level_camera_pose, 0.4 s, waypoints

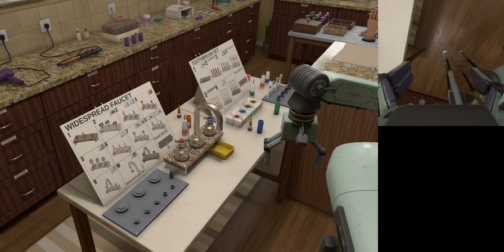R 285 563 696, 0 100 0, 98 0 -21, 120. Base. Camera 1664, 0 54 84, 100 0 0
R571641424500600500598500479120 B500500500

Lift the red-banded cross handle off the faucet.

B517491521
